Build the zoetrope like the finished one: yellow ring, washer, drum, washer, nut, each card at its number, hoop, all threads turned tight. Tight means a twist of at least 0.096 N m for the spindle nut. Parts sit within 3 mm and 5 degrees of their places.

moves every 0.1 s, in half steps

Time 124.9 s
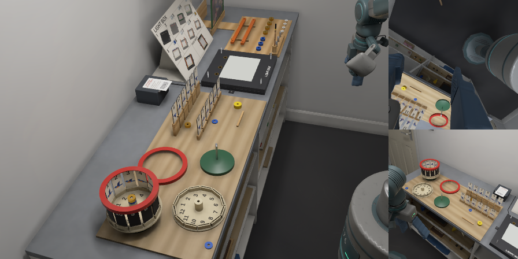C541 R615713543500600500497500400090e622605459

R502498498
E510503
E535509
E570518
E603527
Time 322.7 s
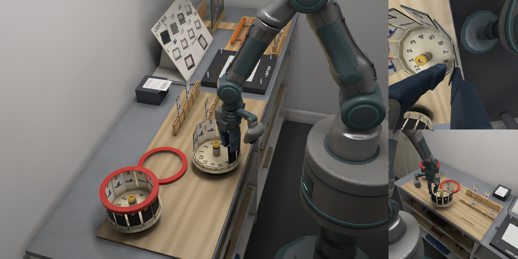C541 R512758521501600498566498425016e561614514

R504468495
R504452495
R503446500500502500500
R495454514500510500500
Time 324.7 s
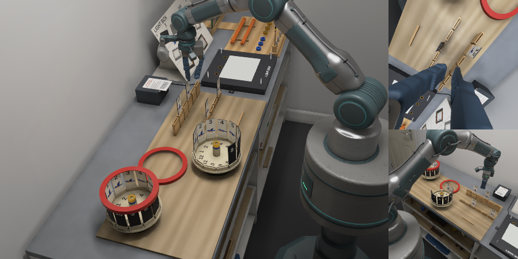C541 R475742611500600499400500508016e545640555

R471494570504556500500
R480502547502538502500
R486510530500524502500
R496518514502512501500
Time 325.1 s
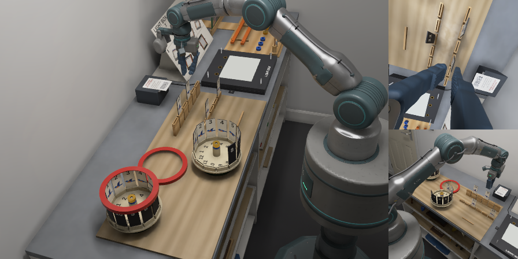C541 R471743620500600499406500533016e541650562

R499518503
R501514497
hold
hold
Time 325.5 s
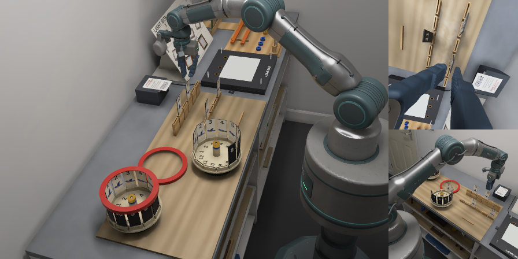C541 R471746621500600500406500534016e540652562

hold
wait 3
R502496495
hold
hold
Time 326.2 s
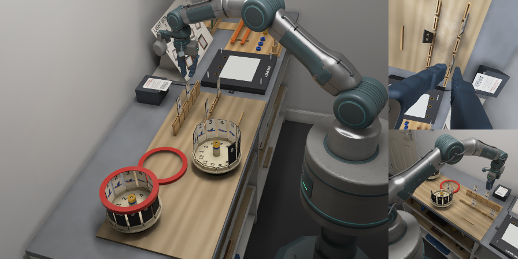C541 R471746620500600500406500534016e540652562

hold
R503514497498500501500
R503532497
R501554496
R501560496500498500500
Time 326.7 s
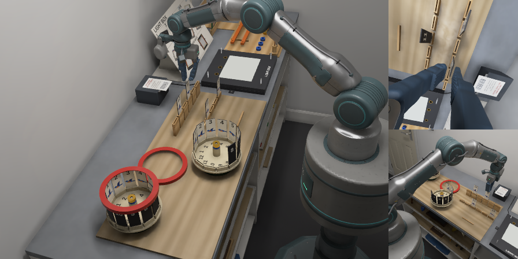C541 R470751620500600499406500534016e539654563

R504552494
R507532495
R507512495
hold
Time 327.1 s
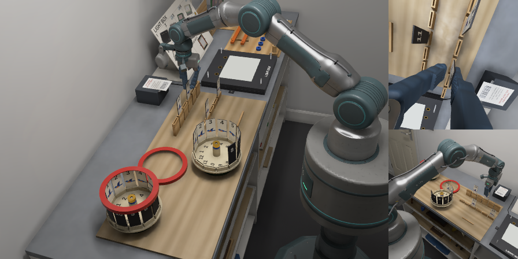C541 R471760619500600499406500533016e538657564

hold
R502498499500500500484
hold
hold
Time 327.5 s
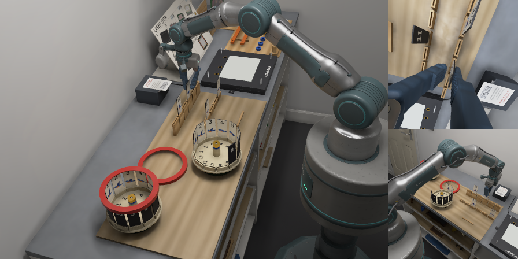C541 R471760620500600499406500533012e538657564

hold
hold
hold
hold
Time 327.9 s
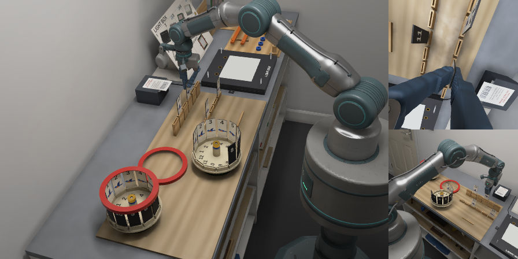C541 R471760620500600499406500533002e538657564

hold
R501482497
R503464497
R504444492500498500500
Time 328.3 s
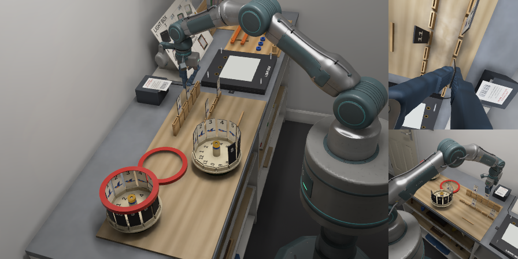C541 R471757620500600499406500533002e539656564

R506436481498492501500
R513434451498474501500
R524438417497454499500
R531448384498438499500
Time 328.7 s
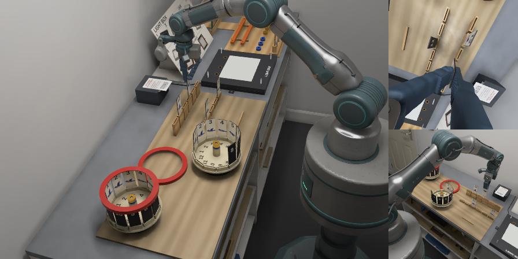C541 R473745611500600498401500516002e543644557

R535456369496428499500
R539464362496424498500
R539464363496424496500
R540464363497424495500
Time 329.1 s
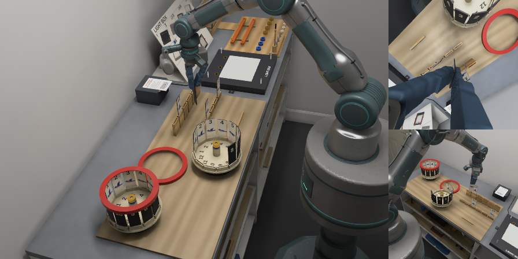C541 R480738585502600498406501466002e550628542

R539464363495424496500
R537464364496424495500
R538464363496424495500
R537464363497424494500
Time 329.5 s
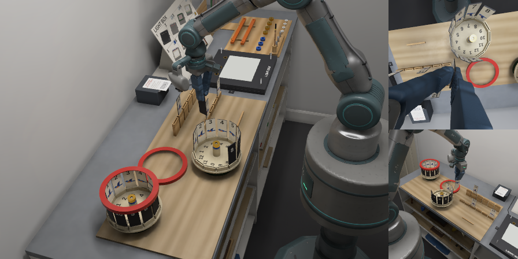C541 R488731558505600498436502423002e558617527

R539464363498424494500
R538468362498424494500
R537478364498426496500
R533506377499432496500
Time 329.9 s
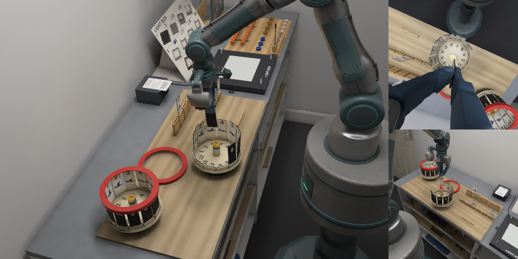C541 R495726531508600502483504401002e568610514

R529536396499440496500
R520572423498456496500
R514592447498472498500
R509594473498486500500
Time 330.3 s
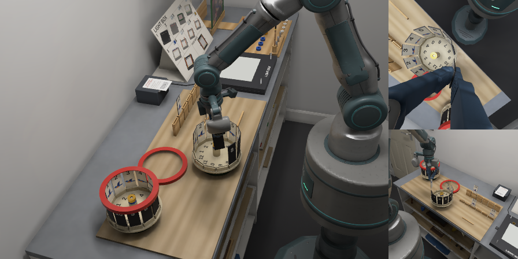C541 R500738514510599505516504401002e564611508

R506578487
R505552497500498502500
R502530498
R502512500
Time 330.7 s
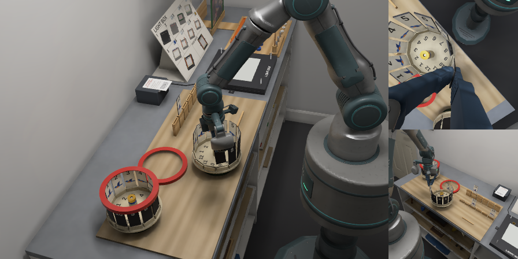C541 R500750513509599506519504402002e557615508

hold
hold
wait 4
R502500502
hold
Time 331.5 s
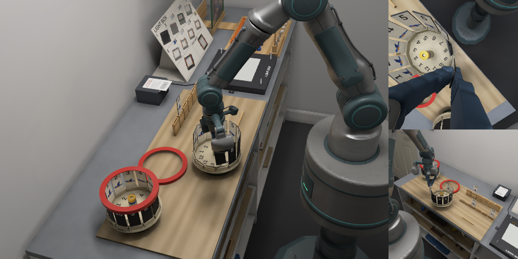C541 R500751513509599506519504402002e557615508

hold
hold
R507510507498498500500
R510522512
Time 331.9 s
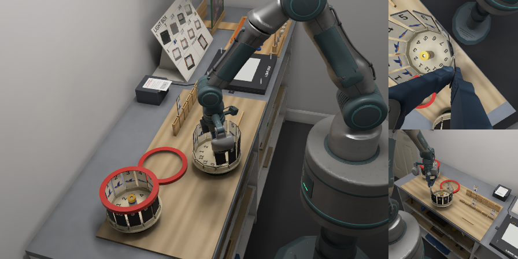C541 R501753514509599505520503402002e556616508

R510524512498498498500
R503514505
R502506498
R501502494
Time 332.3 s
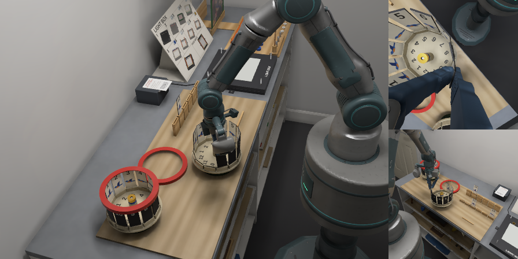C541 R501756515510599505520502402002e553617509

R501500496
R496500499500502502500
R498504502
R502506502498502502500
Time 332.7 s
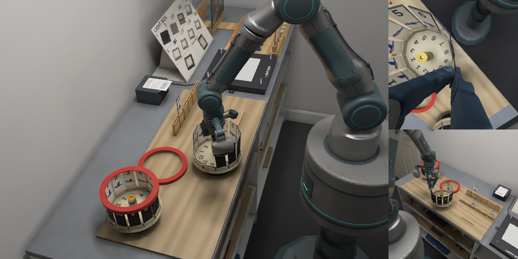C541 R500757515509599504519502402002e553618509

hold
hold
R502498500
hold
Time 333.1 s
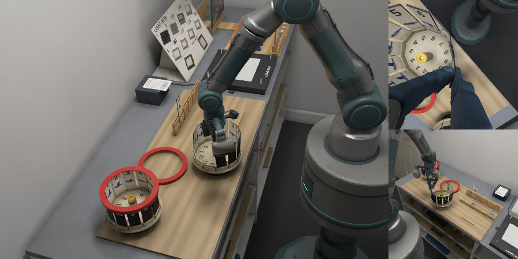C541 R501757515509600503519502402002e552618509

hold
R506504503495500507500
R509510504491500515500
R513510507491500515500
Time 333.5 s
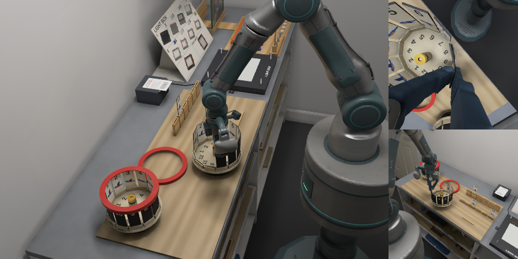C541 R502759515503600500519499402002e554617511

R509508504494500509510
R504504501497500504500
hold
hold
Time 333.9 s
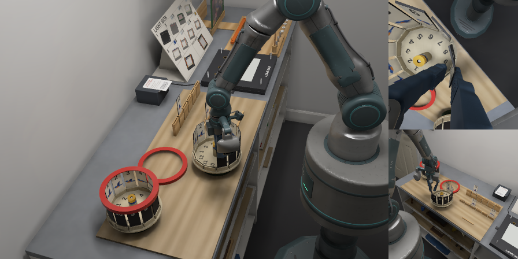C541 R502760516501600498519497402016e554617512

hold
hold
R502484498
R503470496
R503454496
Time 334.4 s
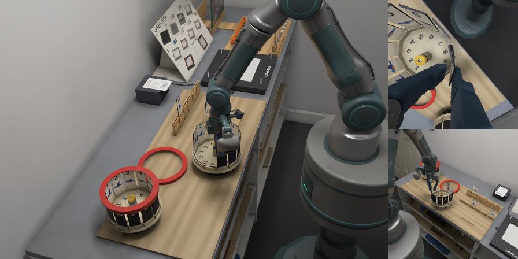C541 R502757516501600498519497402016e556616511

R502448500
R502454511500506500500
R502468529500514500500
R501486561500530500500
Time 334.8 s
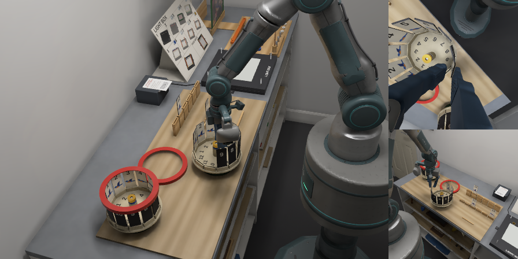C541 R502749518500600498515498401016e563612512

R500496591500546500500
R503500621502560500500
R504500636502566500500
R503500642502570500500
